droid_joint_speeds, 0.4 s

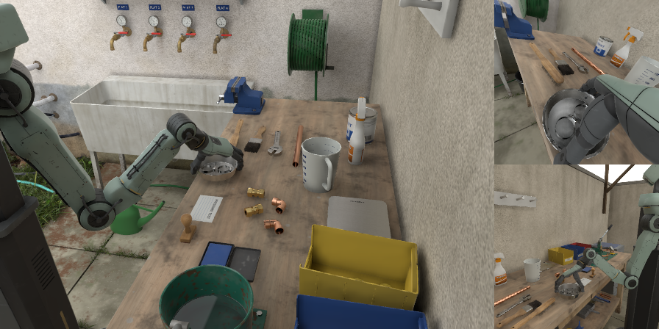R joints 50 11 119 12 -91 13, 479 -354 32, 24 17 -96, 60 -80 1, 115, tips 21 -24 141, 28 137 142, 4 131 146, -16 129 144. Torso joints 612. Camera -649 -730 749, 83 20 -52, 21 -98 -3

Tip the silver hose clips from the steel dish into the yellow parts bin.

[0.00, 0.05, 0.06, 0.00, -0.11, 0.02, 0.00, -0.005, -0.004, 0.000, 0.000, 0.000, 0.000, 0.000, 0.000, 0.000, 0.002, 0.000, 0.000, 0.000]
